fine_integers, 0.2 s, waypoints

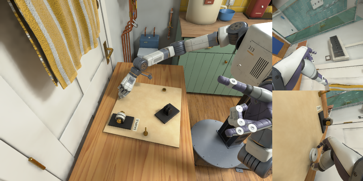R 762 -212 32, 57 -22 -79, 35 94 0, 41, tips 15 8 124, 15 85 125, 6 44 74, -10 40 66, -21 39 60. L 564 311 481, 95 -26 17, -31 -90 32, 72, tips 15 12 123, 15 -105 124, 6 -43 74, -10 -40 66, -21 -39 59. Camera 779 467 730, -11 -69 -71, -98 20 -4
76205,-21202,3158,4457,24452,-1563,4125,1524,821,12422,1505,8513,12545,616,4379,7427,-977,4032,6566,-2143,3876,5965,56406,31052,48103,17702,546,20153,7166,1508,1230,12298,1499,-10542,12365,624,-4330,7447,-999,-4011,6627,-2146,-3880,5948

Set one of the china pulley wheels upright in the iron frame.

76206,-21202,2558,4457,24455,-1559,4152,1531,793,12421,1508,8533,12545,617,4380,7438,-981,4025,6569,-2121,3879,5970,56427,31054,48095,17708,566,20167,7174,1503,1196,12310,1536,-10566,12419,644,-4391,7489,-1049,-3995,6634,-2089,-3906,6014
